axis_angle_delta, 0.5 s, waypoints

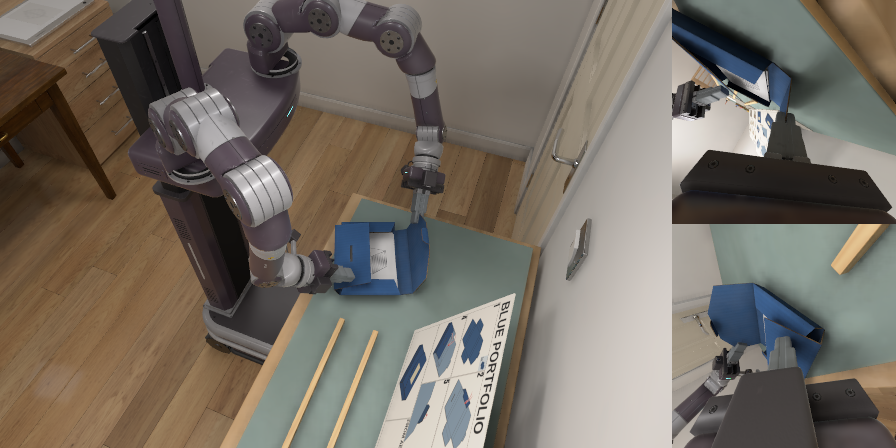R 403 -194 61, 57 56 -61, -44 -42 -79, 0. L 508 10 76, 13 -83 -54, 88 35 -31, 1. Base. Camera 623 -752 1012, -25 57 -79, 93 37 -2

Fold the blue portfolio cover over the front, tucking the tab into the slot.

right position: 0.5 -0.1 -1.0; rotation: -0.09 0.04 1.00 6.4
left position: 0.0 0.0 0.0; rotation: 0.94 -0.18 0.28 0.3; gripper: 0.0
base: 0.0 0.0 0.0
